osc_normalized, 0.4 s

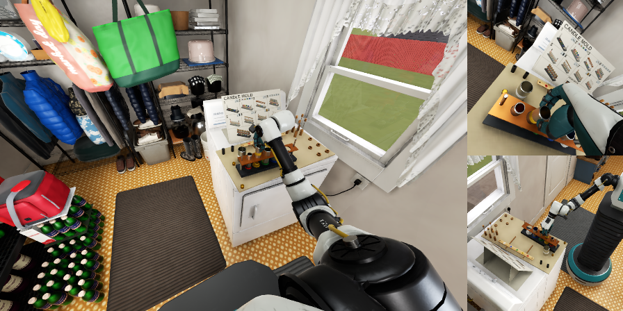R 524 -386 1074, 0 2 -100, 98 -19 0, 24, tips 14 28 124, 24 67 125, 6 66 124, -10 42 56, -22 42 51. Base. Head -26 43. Camera 49 -10 1555, 66 -33 -67, -44 -90 1

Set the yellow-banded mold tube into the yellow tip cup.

[0.003, 0.005, -0.209, 0.000, 0.000, 0.000, 0.81, 0.000, 0.000, 0.000, 0.000, 0.000, 0.000, 0.002, 0.005, 0.010, 0.000, 0.000, 0.000, 0.000, 0.000, 0.000, 0.000, 0.000, 0.000, 0.000, 0.000]
